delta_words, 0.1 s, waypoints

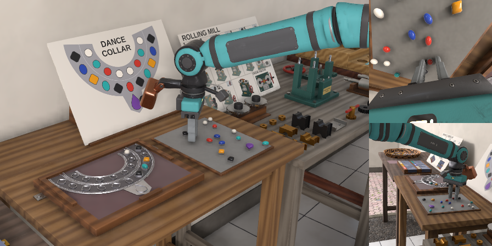R 28 606 1206, 0 100 0, -18 0 -98, 25. Camera 1450, 0 43 90, 100 -1 0

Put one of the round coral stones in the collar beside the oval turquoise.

R right 0 tipaway 0 close 25
